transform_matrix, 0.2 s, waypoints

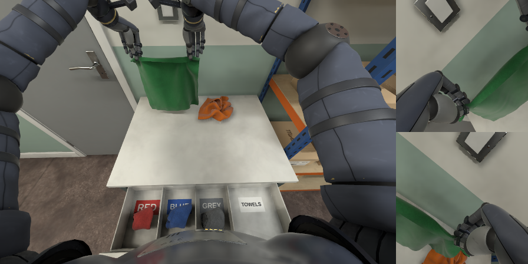R 692 -26 1128, 0 0 -100, 100 -6 0, 0, tips 15 39 125, 22 53 126, 4 51 127, -12 47 121, -28 49 109. L 706 183 1127, 0 0 -100, -96 26 0, 0, tips 13 -39 125, 21 -52 126, 5 -52 126, -13 -47 121, -27 -49 110. Base. Head -5 52. Camera 125 -6 1354, 61 -5 -79, -9 -100 0
right matrix: 0.065 0.998 0.001 0.692 0.998 -0.065 -0.001 -0.026 -0.001 0.001 -1.000 1.128; gripper: 0.000; thumb: 0.015 0.039 0.125; index: 0.022 0.053 0.126; middle: 0.004 0.051 0.127; ring: -0.012 0.047 0.121; little: -0.028 0.049 0.109
left matrix: -0.263 -0.965 0.000 0.706 -0.965 0.263 0.002 0.183 -0.002 0.000 -1.000 1.127; gripper: 0.000; thumb: 0.013 -0.039 0.125; index: 0.021 -0.052 0.126; middle: 0.005 -0.052 0.126; ring: -0.013 -0.047 0.121; little: -0.027 -0.049 0.110
base: 0.000 0.000 0.000
head: -0.088 0.907

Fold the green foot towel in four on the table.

right matrix: 0.064 0.998 0.001 0.693 0.998 -0.064 -0.001 -0.026 -0.001 0.001 -1.000 1.125; thumb: 0.020 0.077 0.105; index: 0.019 0.032 0.116; middle: 0.005 0.038 0.120; little: -0.028 0.050 0.109
left matrix: -0.264 -0.965 0.000 0.706 -0.965 0.264 0.002 0.184 -0.002 0.000 -1.000 1.125; thumb: 0.020 -0.079 0.104; index: 0.019 -0.031 0.116; middle: 0.005 -0.040 0.119; ring: -0.013 -0.047 0.122
head: -0.086 0.907
